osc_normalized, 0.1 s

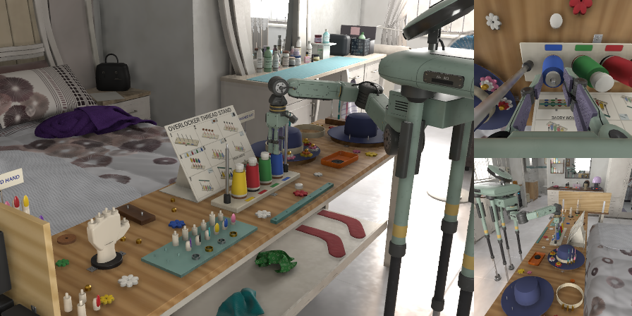R 713 132 141, 0 0 -100, -31 95 0, 37. Base. Camera -827 1458 786, 76 -56 -32, -59 -81 0

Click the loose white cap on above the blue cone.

[-0.055, -0.017, 0.031, 0.000, 0.000, 0.000, 0.39, 0.000, 0.000, 0.000]
